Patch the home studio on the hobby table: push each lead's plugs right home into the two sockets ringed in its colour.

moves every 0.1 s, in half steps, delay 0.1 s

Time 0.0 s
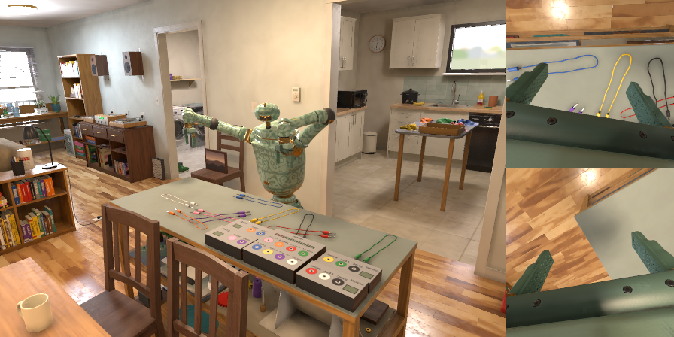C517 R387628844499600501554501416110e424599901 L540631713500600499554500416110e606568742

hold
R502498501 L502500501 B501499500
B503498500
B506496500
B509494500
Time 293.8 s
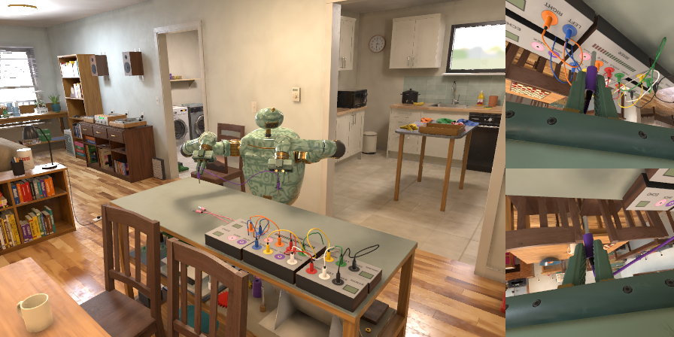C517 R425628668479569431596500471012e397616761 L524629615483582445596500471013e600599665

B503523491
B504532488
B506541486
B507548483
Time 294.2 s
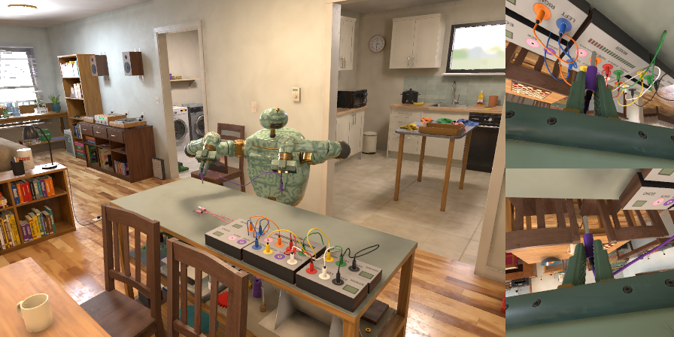C517 R431628665477569432595500468012e404616760 L528629609482582446595500468013e605599659

L503500499 B508554480
B509559478
B510564477
B510567476
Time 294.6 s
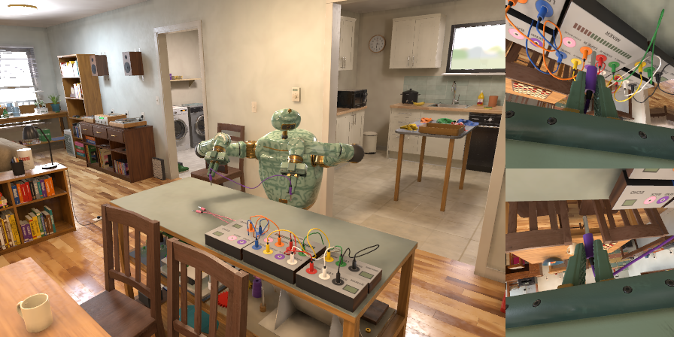C517 R443628657473569433592500462012e421616753 L536629596478582447593500462013e616599641

B511568475
B511568475
B510566476
B510563477
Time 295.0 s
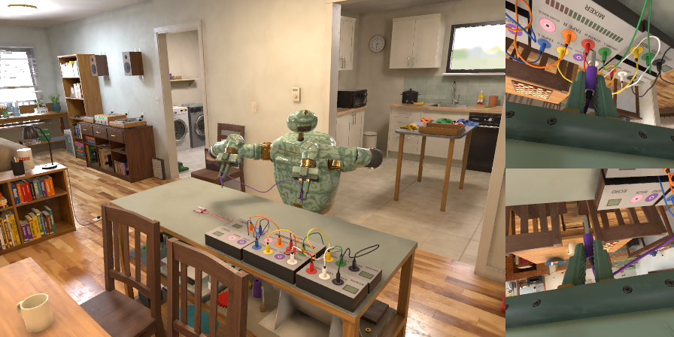C517 R457628646468569436589500455012e443616744 L546629578474582449589500455013e628599617

B509560478
B508554480
B507548482
B506540485
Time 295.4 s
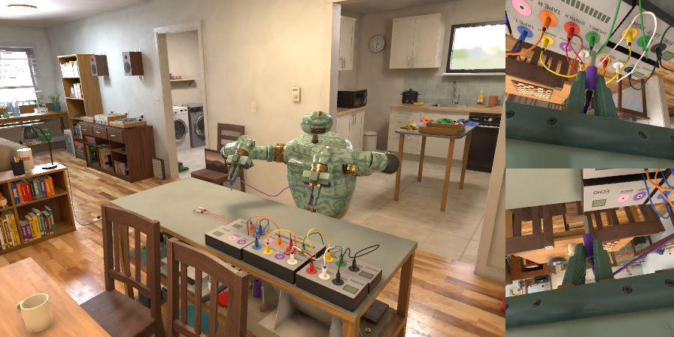C517 R469628636463569438586500449012e461616735 L553629563471582451586500450013e638599596

B505532489
B503523492
B502514495
hold
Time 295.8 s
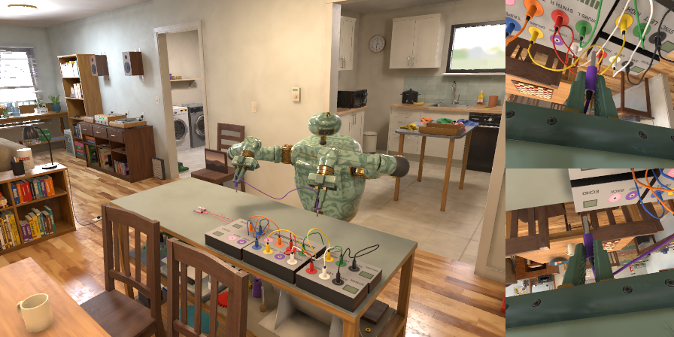C517 R474628631461569439585500447012e471616729 L556630554469582452585500447013e643599584

hold
hold
hold
hold
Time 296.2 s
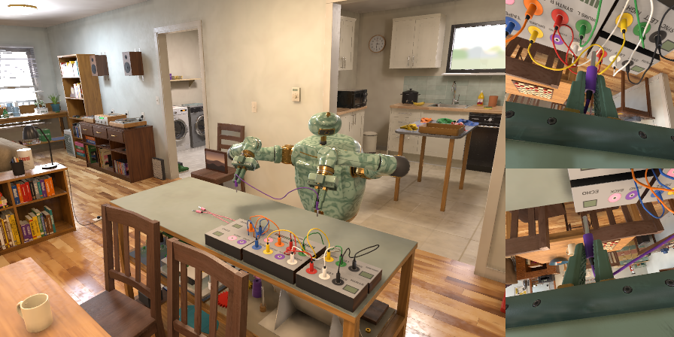C517 R474628631461569439585500447012e472616728 L555629555469582452585500447013e643599582

hold
hold
R505498477 L484498492500502500500
R510496452 L464496479500506500500
R514496423 L442496465501506498500
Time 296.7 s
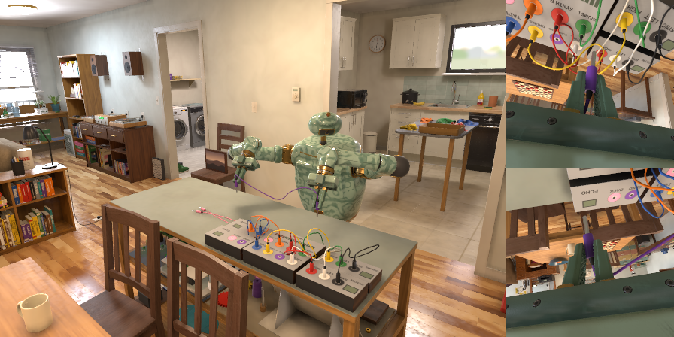C517 R475628629462569439585500447012e472616726 L554629554469582452584500446013e642599582

R517496404 L426494457500506500500
R520496396 L419494455500506500500
R522496393 L419496452500508500500
R522498393 L419496452499508502500
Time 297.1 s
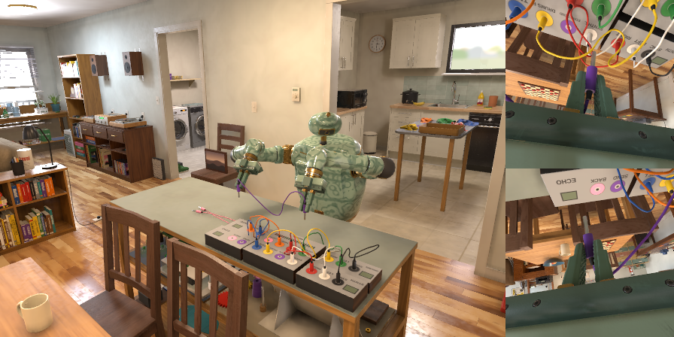C517 R478628610461570440584501446012e478614708 L539629545468583455582500442013e626600583

R521500394 L419502455497508501500
R521504394497500501500 L426516464497508501500
R517516399 L438534474498510499500
R508550429 L464560493500510500500
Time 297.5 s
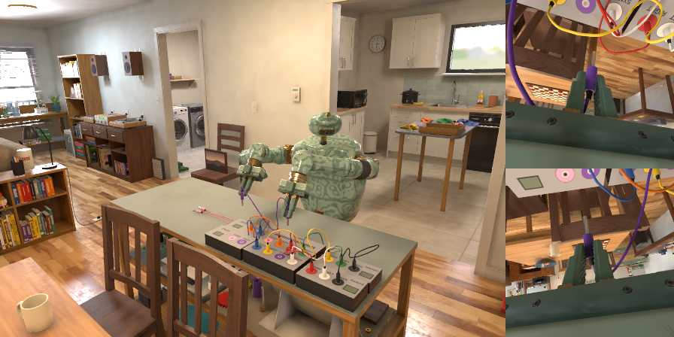C517 R482628586461570440584500446012e491613687 L522630536466584458578500437013e604603590

R498584463 L485582509500508500500
R491600480 L495590516e523538479
R490598486498500499500 L496584517
R494576491 L497566515
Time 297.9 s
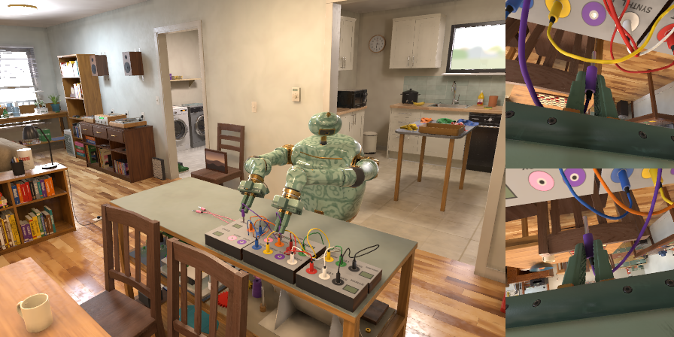C517 R482644575461569439584501447012e497621680 L517647536464584459574500433013e601611589

R497550493 L499544509
R499524497 L501520506
hold
hold
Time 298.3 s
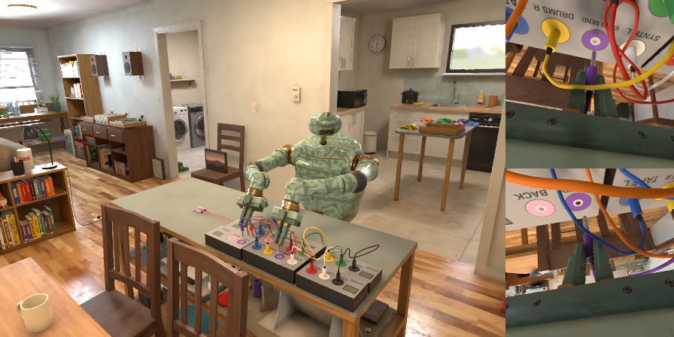C517 R481657574461569439585500447012e498628679 L516658538464584460574500433013e602616588

hold
R496508507 L501506503
R492518509e490502508 L501514503
R494518506e494502506 L501516503
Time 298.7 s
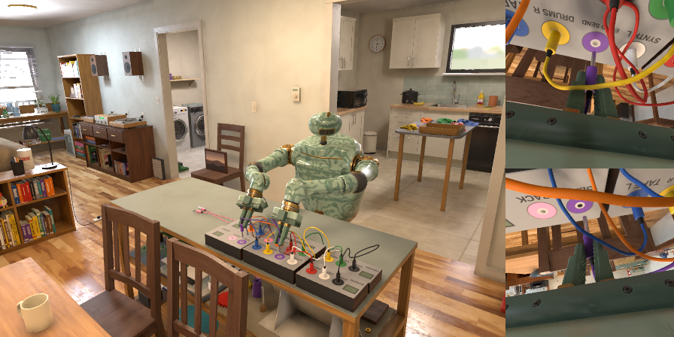C517 R480658574461569439585500447012e498628680 L516659538464584460574500433013e603616588

R498512503 L502512501
R501510503 L502508501
R500510500 L500508500
R502512501 L500510500
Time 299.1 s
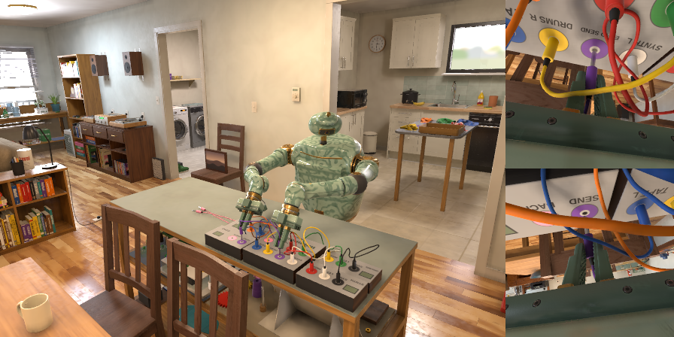C517 R480661575461569439585500447012e497629681 L516662538464584460574500433013e603618588

R502514501 L502512501
L502508501
hold
hold
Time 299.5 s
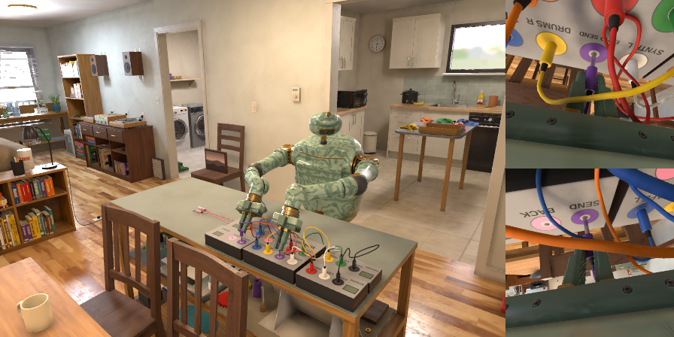C517 R480663575461568438585500447012e497630681 L516664538464584459574500433013e603619588

R501504503503500499500
R501502503
R501494503
R501488503
R498486499504500498500
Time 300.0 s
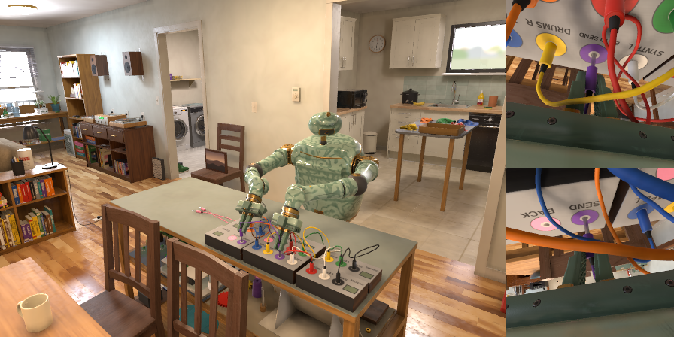C517 R480663574461569439585500447012e497630681 L516664538464584460574500433013e603619588

R496492495
R499496494501500498500
hold
hold
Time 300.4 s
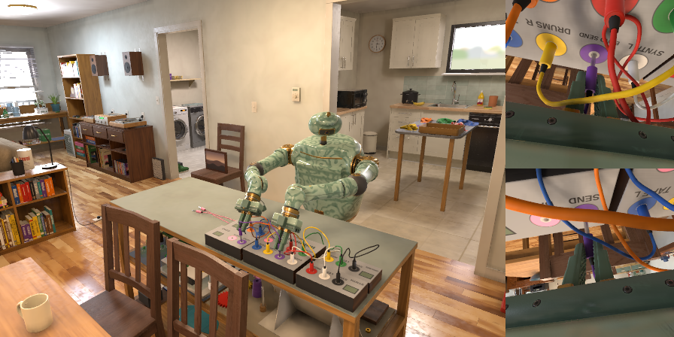C517 R479662574462571440585500447012e499629679 L516664538464584459574500433013e603619588

hold
R499500502
R499504502
R501506503
R502506501
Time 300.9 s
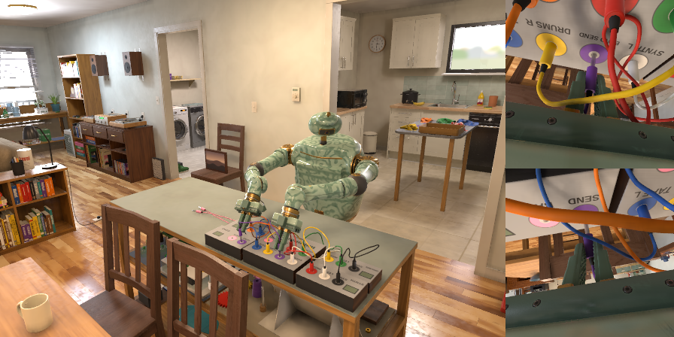C517 R479662574462571440585500447012e499629679 L516664538464584459574500433013e603619588

R502508501
R502512501
R500514500
R500514500
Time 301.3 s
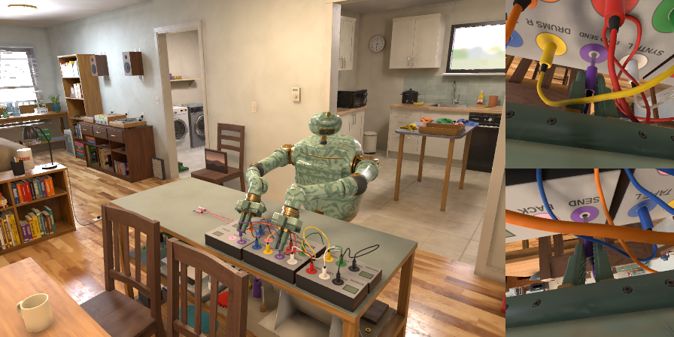C517 R479663574462570439585500447012e499630679 L516664538464584459574500433013e603619588

hold
hold
R500502500
R500492500
R502488501
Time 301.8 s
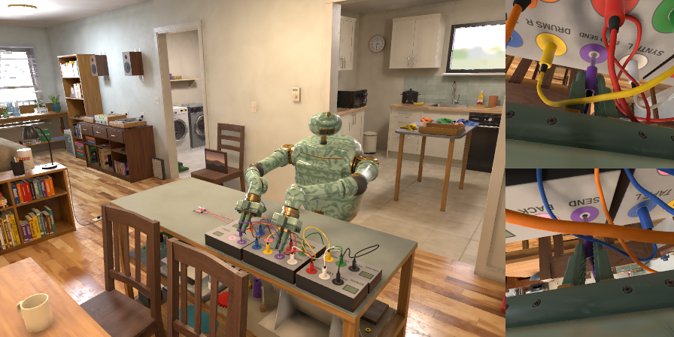C517 R479663574462571440585500447012e499630679 L516664538464584459574500433013e603619588

R504488505499500502500
hold
hold
R502498501
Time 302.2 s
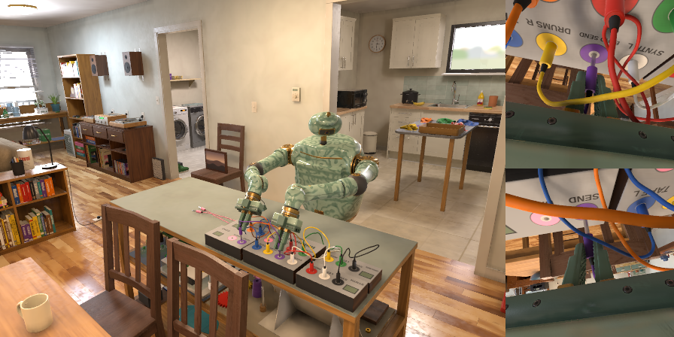C517 R479661574462570440585500447012e498629680 L516664538464584459574500433013e603619588

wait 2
R502502501
R503504499
R503506499
R502506501
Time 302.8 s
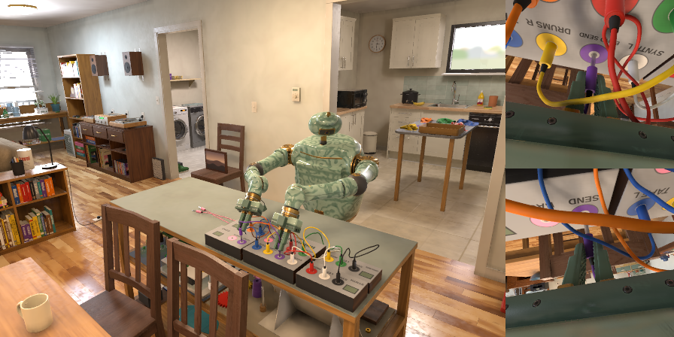C517 R479662574462570440585500447012e498629680 L516664538464584459574500433013e603619588

R502508501
R502510501
R502508501
hold
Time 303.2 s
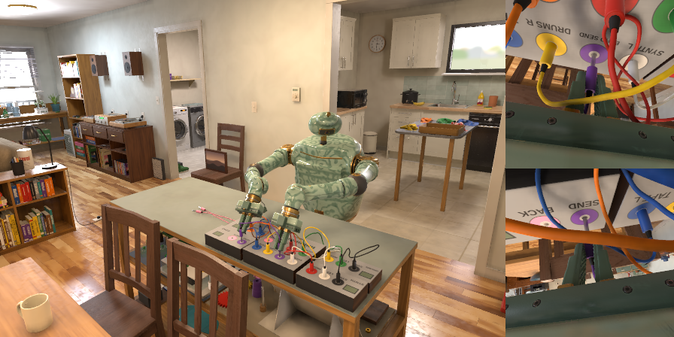C517 R479664574462570440585500447012e499630680 L516664538464584459574500433013e603619588

hold
R502498501500500500500
R502500501 L501500503
R500508500 L501510503
R500520500 L500520500
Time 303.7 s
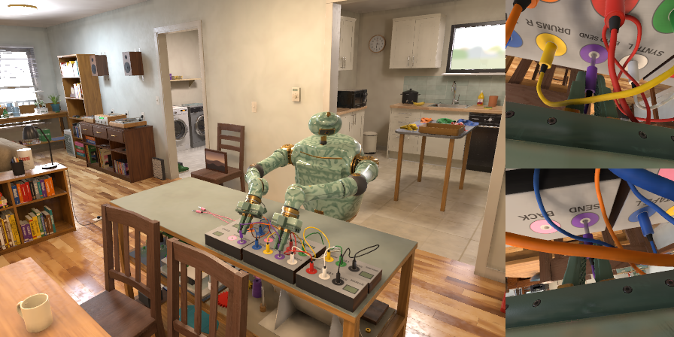C517 R479665574462570440585500447012e499631679 L516664538464584459575500433013e603619588

R498524499 L498526499
R497528498 L498530499
R497532498 L498534499
R497538498 L498540499
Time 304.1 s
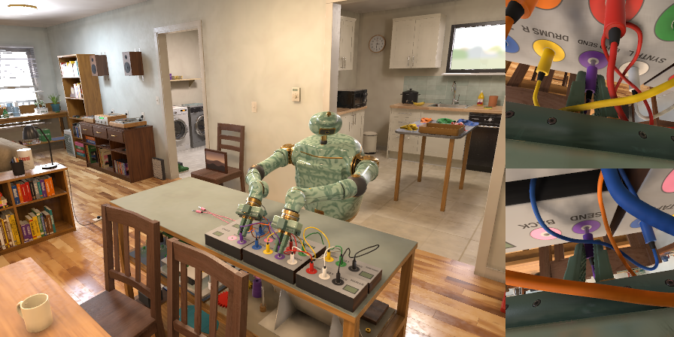C517 R480667574461569439585500447012e499632679 L516667538464584459575500433013e602621588

R495540497 L498548499
R495538497 L498552499
hold
R495530497 L497530501
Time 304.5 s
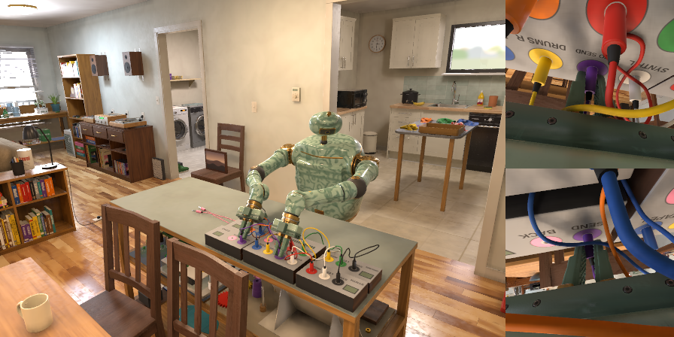C517 R480670574461569439585501447013e500634679 L516670537463583459575500433013e602623588

hold
hold
R497518498 L498518499
R500508500 L500508500
R499502502 L500502500
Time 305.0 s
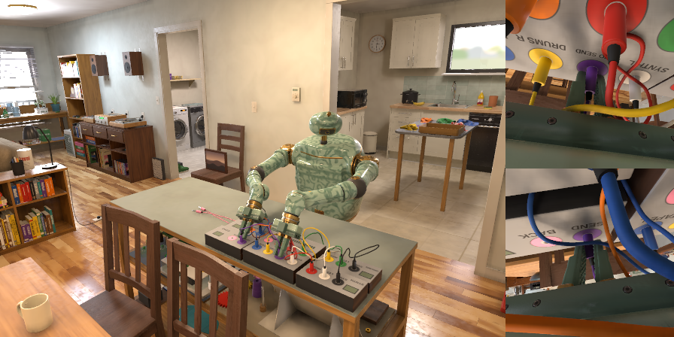C517 R480670574461569439585501447013e499634679 L516670537463584459575500433013e602623588

R501496503 L502496501
L502496501500500500500
hold
hold
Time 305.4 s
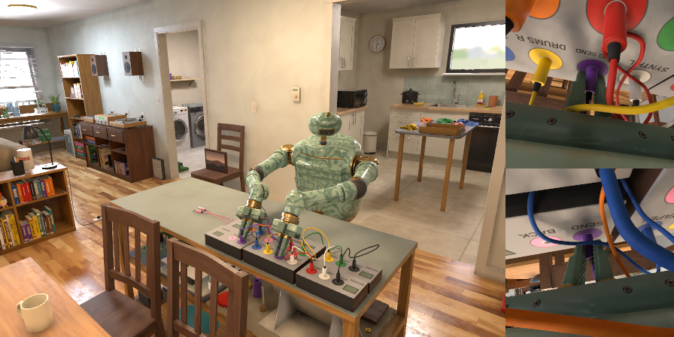C517 R480670574462570440585501447013e499634680 L516670537464584460574500433013e603623588

hold
R501498503501500498515 L502498501500500500514
hold
L501500503
hold
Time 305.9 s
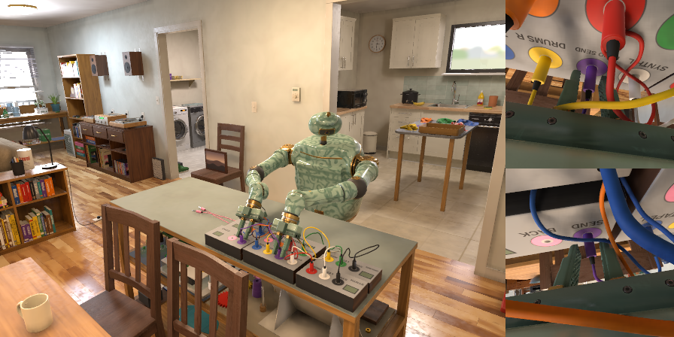C517 R480670574462571440585501447027e499633679 L516670537464584460574500433027e603622588

hold
hold
R502498504e493494503 L501498503
R508484513 L508484510e514484493
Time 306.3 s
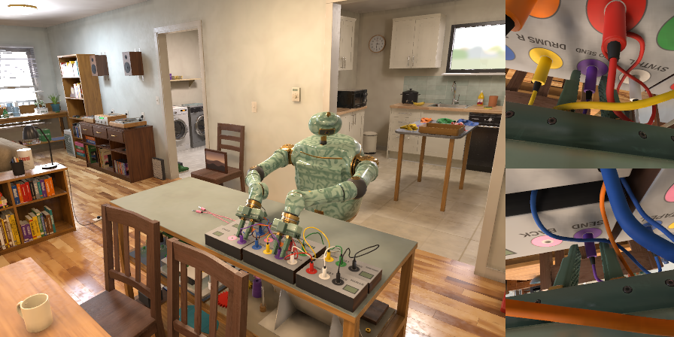C517 R480670574462571440585500447028e499634679 L516670537464584460574500433027e602623588

R515466524 L517466518
R524446537 L526442529
R528432545 L534430536
R529422547 L536424540
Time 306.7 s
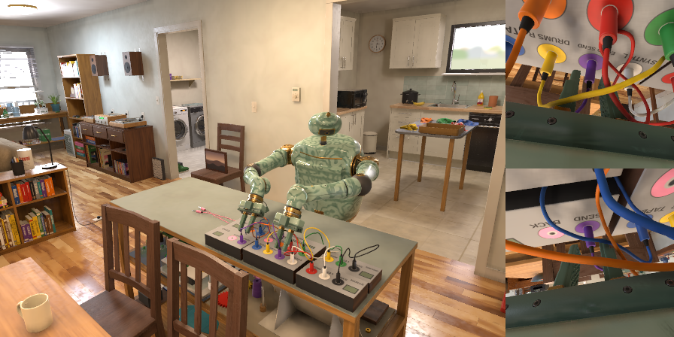C517 R483663579462571440585500447028e494631683 L519663541464584460574500433027e608618585

R529422547500500500500 L536422540
R528420545e479456522 L536422540
R524426540 L534428539
R518442531 L528444530
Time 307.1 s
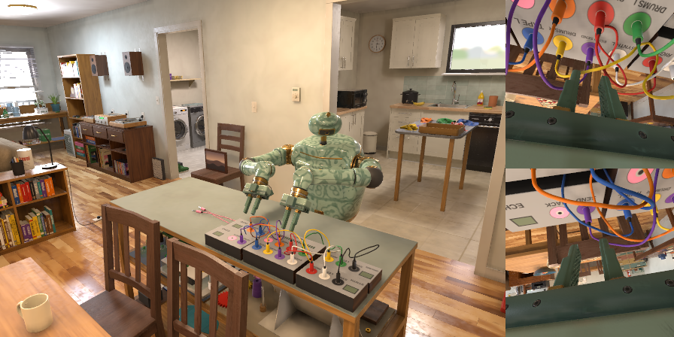C517 R489646588462570440585500447028e488623689 L527646550463584459574500433027e618609583

R513460520 L519462519
R506480509 L509480508
R503492502
hold
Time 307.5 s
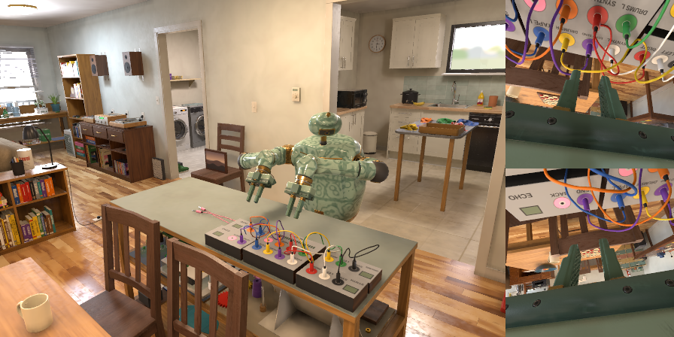C517 R492637593462570440585500447028e487618691 L531638554464584460574500433027e622604583

hold
B500499499
B501491490
B503477474
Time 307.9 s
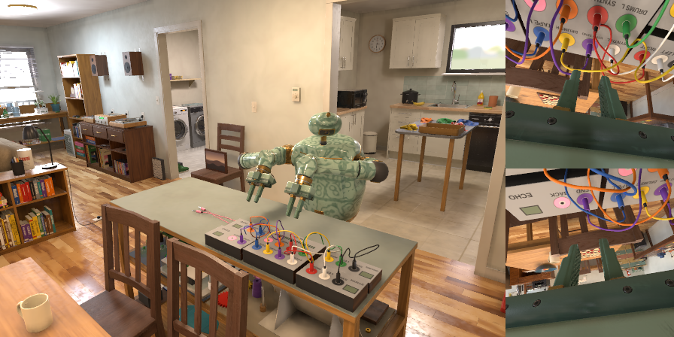C517 R491637593462571440584500446028e487618691 L531638554464584460574500433027e622604583

L493498507 B504462458
B504451446
B504446442
B504450445
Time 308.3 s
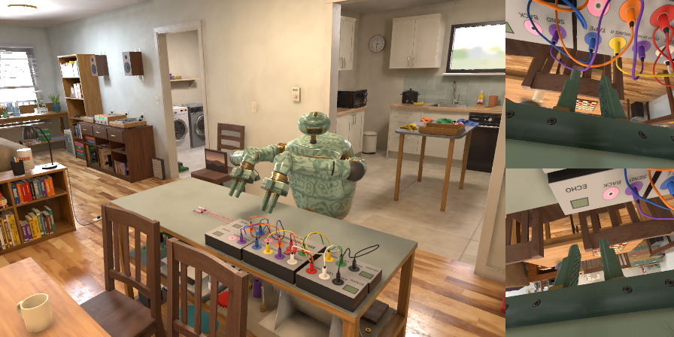C517 R466638617455571445578500437028e473618715 L500638574459584465566500425027e594604592

R504498500 B503459454
B502472469
B501487486
hold
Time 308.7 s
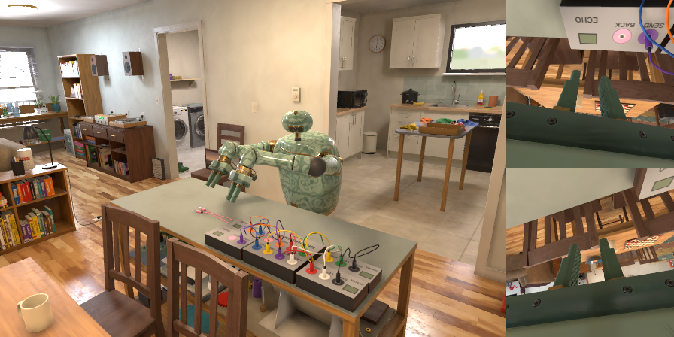C517 R439637651449571451568499427028e459618746 L467638603455584470555499417027e563604608

hold
hold
hold
hold
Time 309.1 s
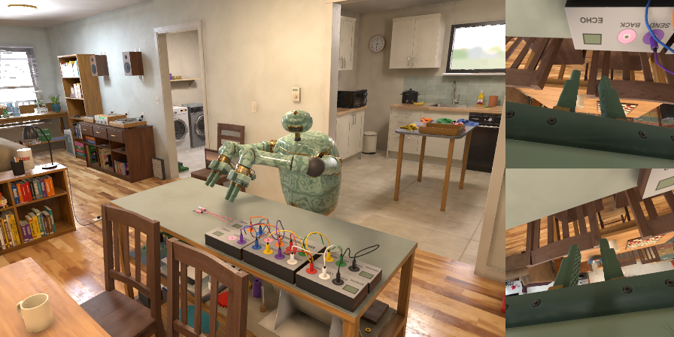C517 R439637651448571452568500427028e459618747 L467638603455584470555500416027e562604608

hold
hold
hold
R501500503506496502500
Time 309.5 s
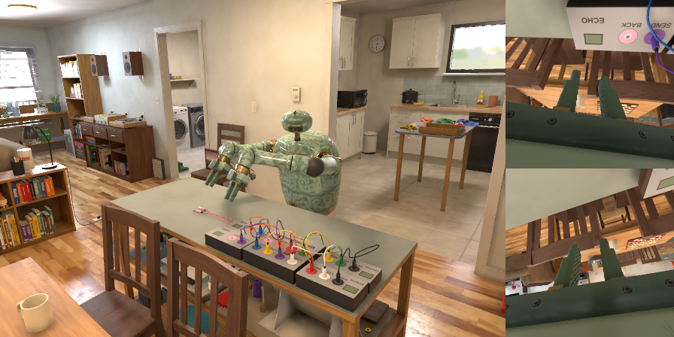C517 R439637651448571452568500427028e459618747 L467638603455584470555500416027e562604608

R502502504513490501500
R503506507522484502500
R502508508528480504500
R501510510530478505500
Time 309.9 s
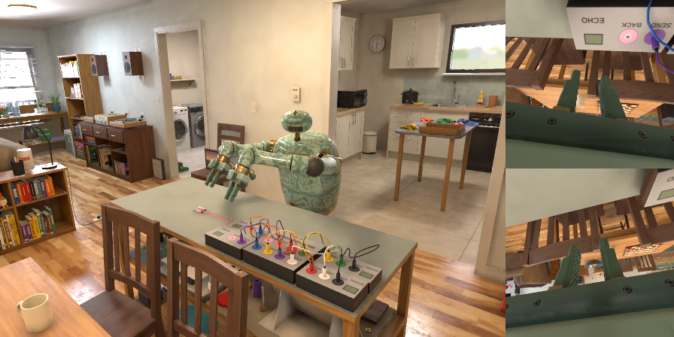C517 R439638652451575455573507432028e460616746 L467638603455584470555500416027e562604608

R501512513530480505500
R499516516530480505500
R499516516530478505500
R499516516530478505500
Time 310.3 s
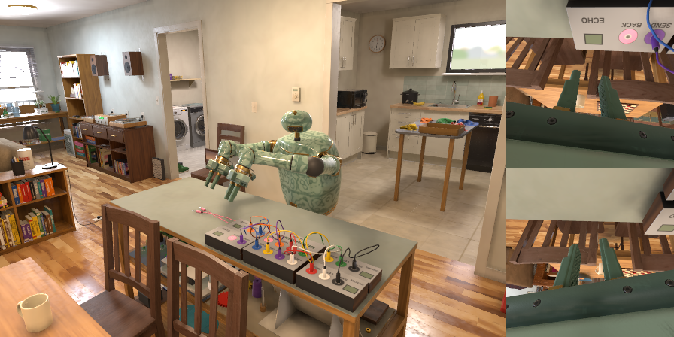C517 R438641655454582466582524448028e461615743 L467638603455584470555500416027e562604608

R498518518530480505500
R497518519530480505500
R497518519530480505500
R497520519530480505500
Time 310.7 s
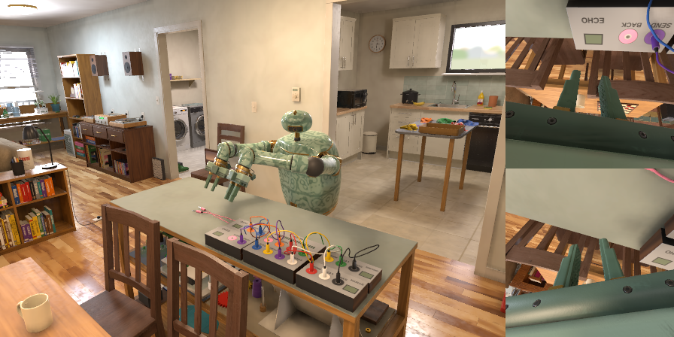C517 R438645658456587478588537469028e462614741 L467638603455584470555500416027e562604608

R497520519530478505500
R496520521531478503500
R496520521530480505500
R494520520530480505500
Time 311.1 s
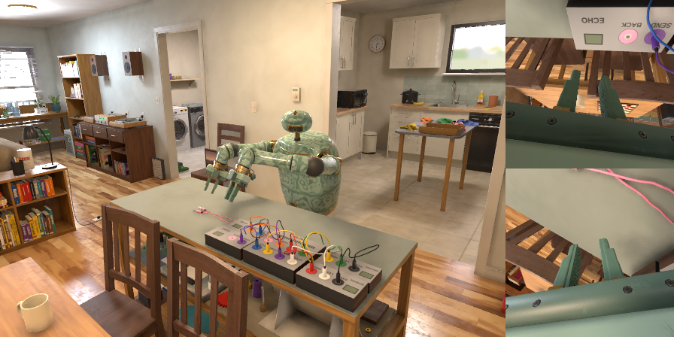C517 R437650662456589492590544493028e464614738 L467638603455584470555500416027e562604608

R494522520530480505500
R496522521530480505500
R496520521530480505500
R494520520530478505500
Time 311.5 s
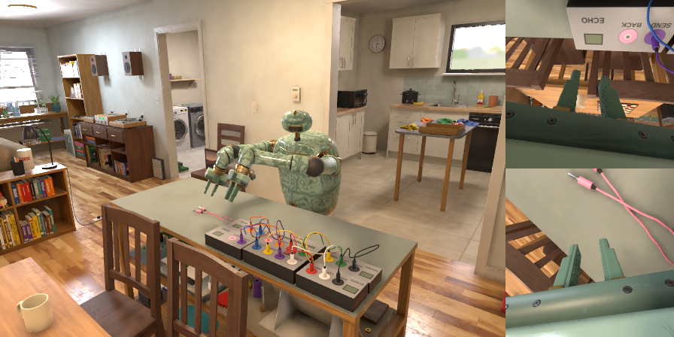C517 R435655667453588505587546517028e465616736 L467638603455584470555500416027e562604608

R494522520530478505500
R494522520530480505500
R492522519531480503500
R492522519529480502500
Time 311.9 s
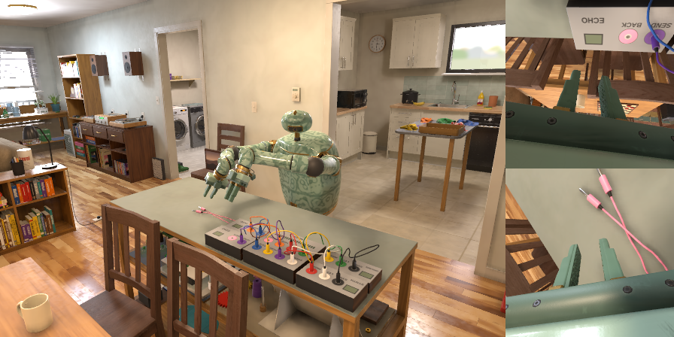C517 R434659671448584517581542541028e466618734 L467638603455584470555500416027e562604608

R491522521528480504500
R492522519530478505500
R492522519530478505500
R491522518530478505500
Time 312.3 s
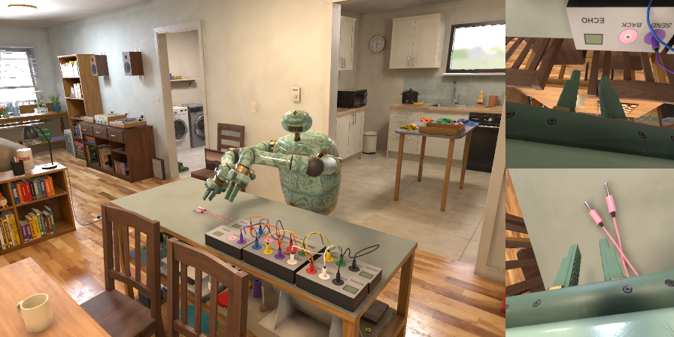C517 R432664675443577527572532561028e467621733 L467638603455584470555500416027e562604608

R491522518530480505500
R492524516530480505500
R490524515530478505500
R489524514528478504500
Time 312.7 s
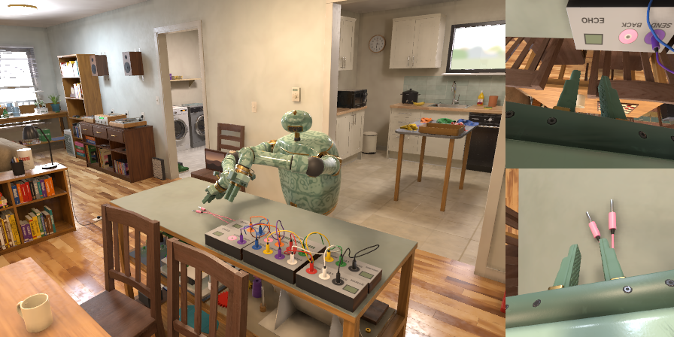C517 R430669679436568535561518578028e467626732 L467638603455584470555500416027e562604608

R490522512526480505500
R493518507521486504500
R495510504515490503500
R499506502
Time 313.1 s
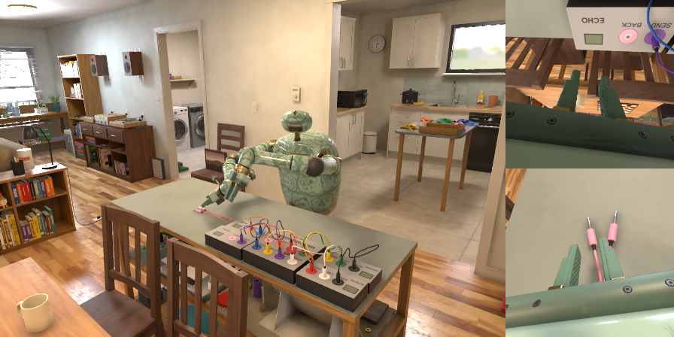C517 R427674681429559538548503587028e468630732 L467638603455584470555500416027e562604608

hold
hold
hold
R488506507
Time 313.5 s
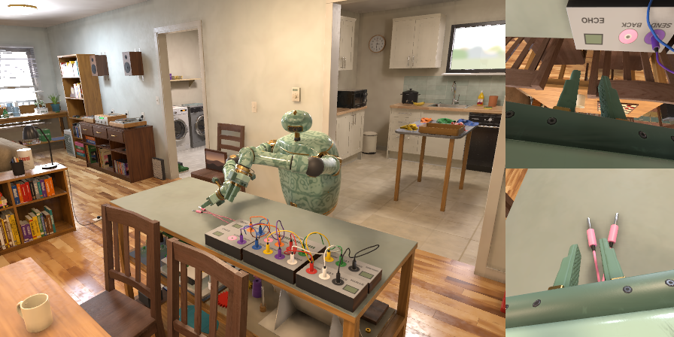C517 R427675681428558538546500589028e468631732 L467638603455584470555500416027e562604608

R476514515500498500500
R468522520
R468528520
R472534518
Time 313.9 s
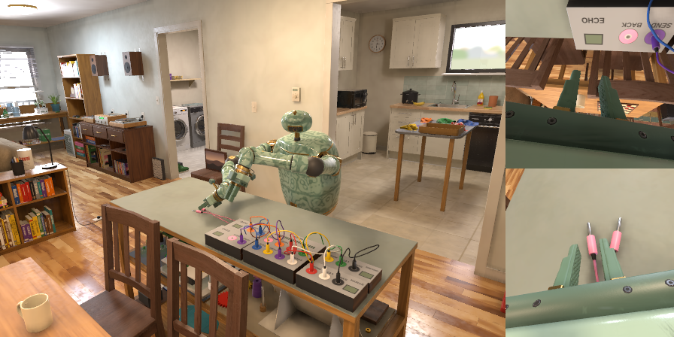C517 R422679684428558538546500589028e467633734 L467638603455584470555500416027e562604608

R478534512499498502500
R488528507
R495518504
hold
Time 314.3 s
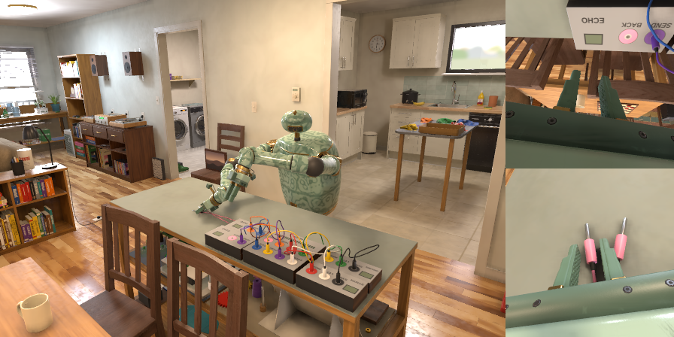C517 R418685686427557537545500589028e466637736 L467638603455584470555500416027e562604608

R499512502
hold
hold
R502506501
R503502499499498497472
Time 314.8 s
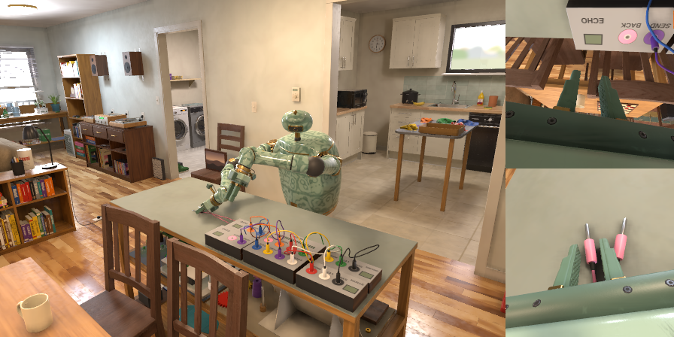C517 R418685686426556537545500589027e467637736 L467638603454584470555500416027e562604608

hold
hold
hold
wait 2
R502498501496500500500
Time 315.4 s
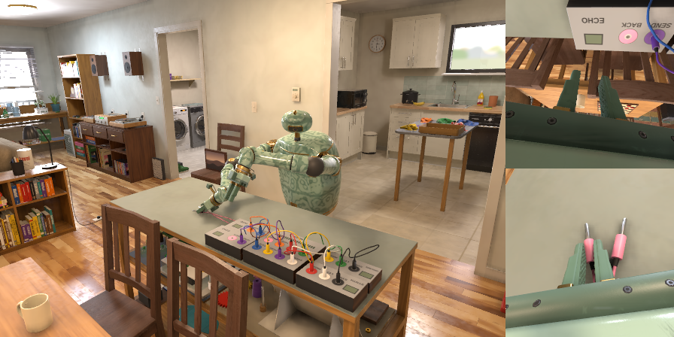C517 R418685686427557537544499590013e466637736 L467638604455584470555500416027e562604608

R503482499491500499500
R505460496484502499500
R508436491473504497500
R510422488467504495500
